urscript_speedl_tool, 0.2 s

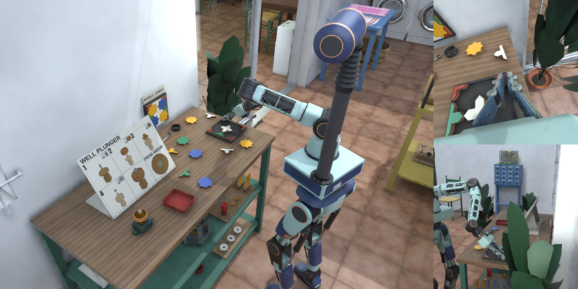R 51 1113 1730, -62 66 41, 56 1 83, 9. Base. Camera 1153, 0 61 80, 100 0 0

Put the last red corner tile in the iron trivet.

speedl(in_tool([-0.001, -0.001, 0.002, 0.00, 0.00, 0.00]), a=5)
rq_move(219)
set_base([0.000, 0.000, 0.00])
